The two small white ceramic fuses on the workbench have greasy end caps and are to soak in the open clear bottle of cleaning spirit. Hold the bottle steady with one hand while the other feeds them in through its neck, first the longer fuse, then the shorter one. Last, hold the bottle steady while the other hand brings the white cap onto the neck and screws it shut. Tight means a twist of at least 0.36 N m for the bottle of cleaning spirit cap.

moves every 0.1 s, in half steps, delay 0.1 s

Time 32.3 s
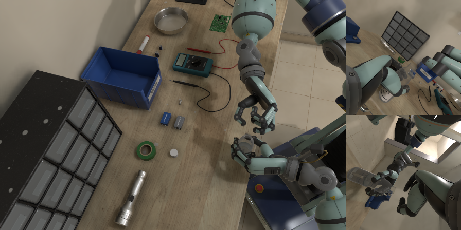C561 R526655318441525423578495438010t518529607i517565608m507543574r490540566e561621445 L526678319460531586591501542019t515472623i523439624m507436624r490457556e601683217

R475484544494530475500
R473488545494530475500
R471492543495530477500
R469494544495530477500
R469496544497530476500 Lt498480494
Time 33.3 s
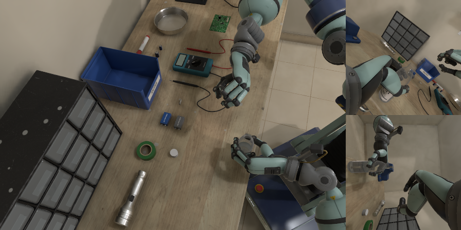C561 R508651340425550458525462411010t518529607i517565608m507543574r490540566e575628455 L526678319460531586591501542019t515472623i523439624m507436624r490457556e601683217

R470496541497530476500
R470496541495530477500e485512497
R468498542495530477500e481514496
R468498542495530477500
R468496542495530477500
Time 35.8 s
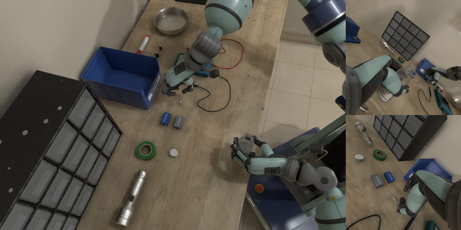C561 R480687370499600501401499483010t518529607i517565608m507543574r490540566e558613438 L526678319460531586591501542019t515472623i523439624m507436624r490457556e601683217

R503532503
R503520503 L502506502i500508498m499513494
R503512503
R503504503
hold
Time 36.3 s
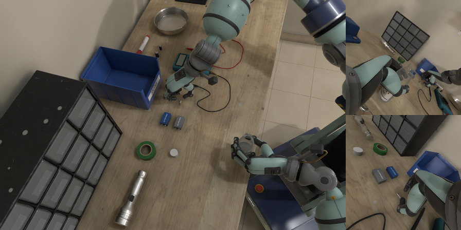C561 R480693370500600500401500485010t518529607i517565608m507543574r490540566e555615436 L526678319460531586591501542019t515472623i525439625m507436624r490457556e601683217

hold
hold
hold
R501500504
R500504502
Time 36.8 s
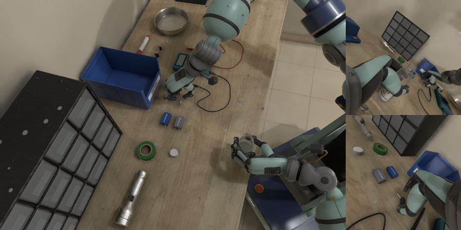C561 R480693370500600500401500485010t518529607i517565608m507543574r490540566e555615436 L526678319460531586591501542019t515472623i525439625m507436624r490457556e601683217

R500508502
R502510502
R503510503
R503510503
R503510503
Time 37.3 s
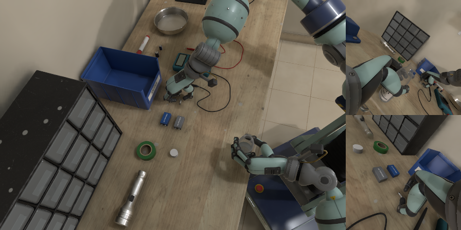C561 R479696370500600500401500484010t518529607i517565608m507543574r490540566e554615436 L526678319460531586591501542019t515472623i525439625m507436624r490457556e601683217

R503510503
R503510503
R503510503 Lt499481495i498507498
R502498502 L502498500500500500500
R504498501i500501500
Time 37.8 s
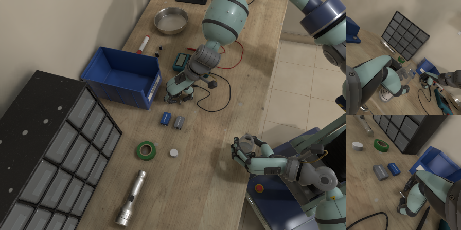C561 R479698370499600500401499484010t518529606i518564607m507543574r490540566e553617436 L526678319460531586591501542019t515472623i524439625m507436624r490457556e601683217

Ri500501500
L502500502
hold
hold
R503500505i500500501
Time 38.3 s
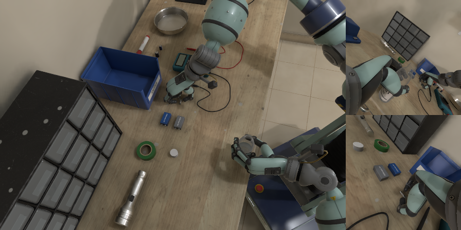C561 R479698369500600500401500484011t518529606i518565607m507543574r490540566e553616436 L526678319460531586591501542019t515472623i524439625m507437624r490457556e601683217

Rt500502500i500499501
Rt500505500i500496501
R503502503i500495500
Ri501495500 Lt501480494i499507497m499513493
Rt500502500i501495500
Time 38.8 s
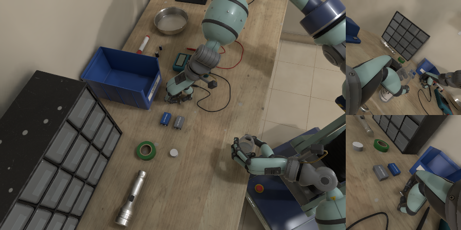C561 R479698370499600500401499484005t518533606i518562607m507543574r490540566e553616436 L526678319460531586591501542019t515472623i524439624m507437624r490457556e601683217

Ri501496501
Rt500502500i500496501
Rt500502500i500496501
Rt500503500i500495500
Rt500503500i501495500
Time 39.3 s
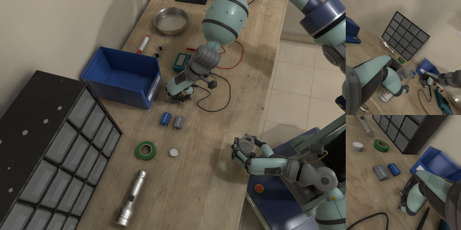C561 R479698369499600500401499484000t518536607i519556608m507543574r490540566e553616436 L526678318460531586591501542017t515471623i524440623m507437624r490457556e601683216

Rt500503500
Rt500499499i500499500
Rt500502498i500498498m500500498r500500498
Ri500497498m500500497r500500497
R503500503t501504498m500500497
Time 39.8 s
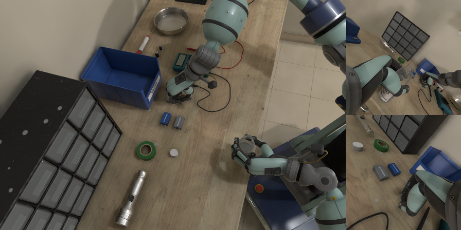C561 R479698369499600500401499485000t517536606i519553607m507543573r490540565e553616436 L526678318460531586591501542017t515471623i524440624m507437624r490457556e601683216

R503494505m500500497r500500497
R503486505m500500497r500500497
R503480503m500500497
R504476501m500500497r500500497
R502476502
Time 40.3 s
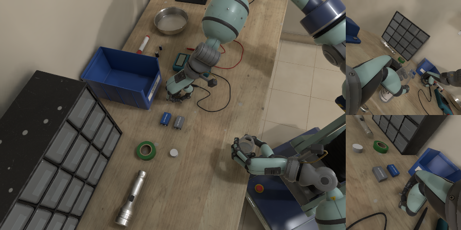C561 R479696370500600500401500485000t518537606i519553607m507543568r490540561e554616436 L526678319460531586591501542017t515471623i524440624m507437624r490457556e601683216

R503478503i500496499m500500497r500501498
R503486503
hold
Ri501497498m500501499r500501499
hold
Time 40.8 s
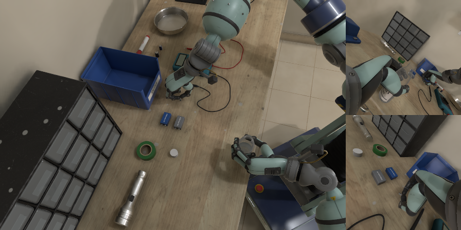C561 R479692370500600500401500485000t518537606i519552608m507543565r490541558e555614436 L526678319460531586591501542017t515471623i524440624m507437624r490457556e601683216

hold
hold
R505498503
hold
R505498503
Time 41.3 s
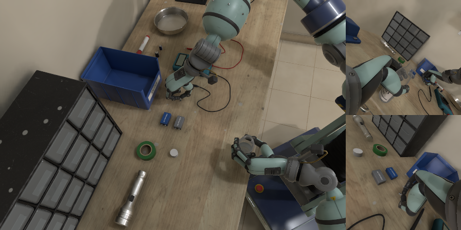C561 R479692369500600500401500485000t518537606i520552608m507544565r490542558e555614436 L526678319460531586591501542017t515471623i524440624m507437624r490457556e601683216

hold
Lt501481495i499505499
hold
R503494503
R503486503 L503502503502500500500
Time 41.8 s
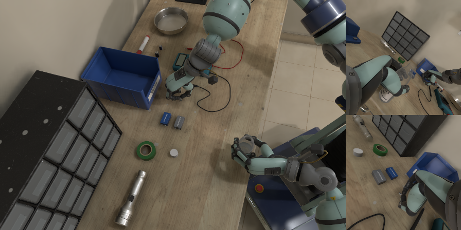C561 R480692369500600500401500485000t518537606i520552608m507544565r490542558e555614436 L526678319460531586591501542018t516471623i524439624m507437624r490457556e601683216

R503474503
R505460503 L501504504
R505450503500496502500 L501506504
R505448503502490508500
R505450503501484514500 L503506503
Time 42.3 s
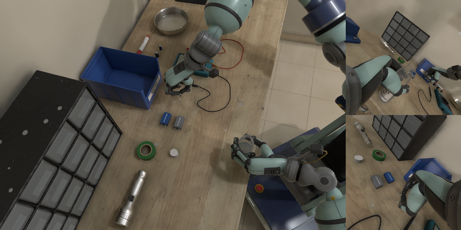C561 R480683370498600500402498483000t518537606i520552608m507544565r490542558e558612437 L525678319460531586591501542018t516471623i524439624m507437624r490457556e601683217

R505450503502476520500
R505448503503472524500 L501506504
R507448505501470524500
R507448505501470524500t500503499i500496497
R508452507504470526500
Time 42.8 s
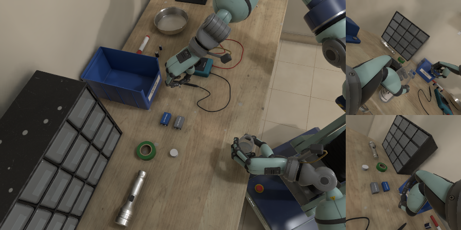C561 R480670369479598499410480460000t518537606i520552608m507544565r490542558e565617445 L526678319460531586591501542018t516471623i524439624m507437624r490457556e601683217

R510450506504470526500
R511450506501470524500e511518514
R515452503501470524500e510512510
R520456498504470526500e508510508
R526460490504470526500e506510507
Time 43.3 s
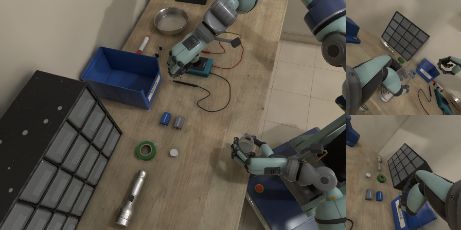C561 R481657369458590493432463437000t518537606i519552608m507544565r490542558e571627453 L526678319460531586591501542018t516471624i524439624m507437624r490457556e601683217

R531466485501470524500e503508503
R538476479501470524500e499518504
R542486476502470526500e495524503
R543496472504470526500e493524504
R543500470504470526500e488524501 Lt499481495
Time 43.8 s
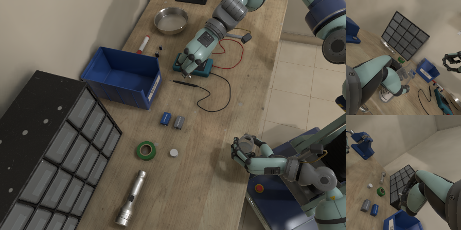C561 R488649362441579481461452421000t518537606i519552608m507544565r490542558e576631457 L525678319460531586591501542018t516471624i524439624m507437624r490457556e601683217

R542504468501468524500
R541504471501468524500
R541504471502468526500
R540502469502470526500
R539502471502470526500
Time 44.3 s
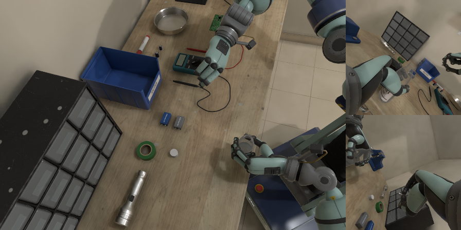C561 R497650352432565465496450414000t518537606i519552608m507544565r490542558e580629457 L526678319460531586591501542018t516471624i524439624m507437624r490457556e601683217

R537504471503470524500
R539504471504468526500
R539504471504468526500
R538504469502468526500
R536504469502468526500
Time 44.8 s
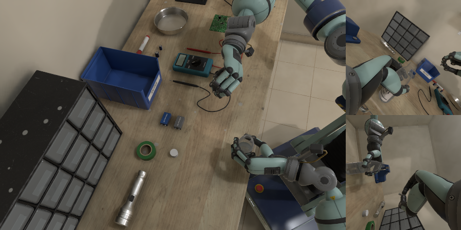C561 R507650342431550448530455416000t518537606i519552608m507544565r490542558e575641458 L526678319460531586591501542018t516471624i524439624m507437624r490457556e601683217

R535504472502468526500
R535504472504468526500
R534504470502468526500
R532504470502468526500
R532504470502470526500
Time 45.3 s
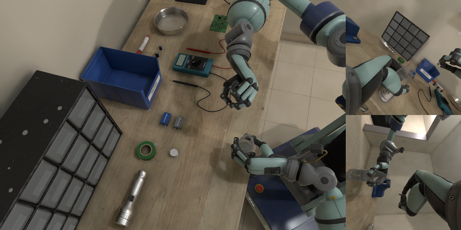C561 R516650332439536430562467429000t518537606i519552608m507544565r490542558e568648456 L526678319460531586591501542018t516471624i524439624m507437624r490457556e601683217

R532504470502470526500
R532504468502470526500
R530506467501470524500
R527508463501470524500
R522512462504468526500
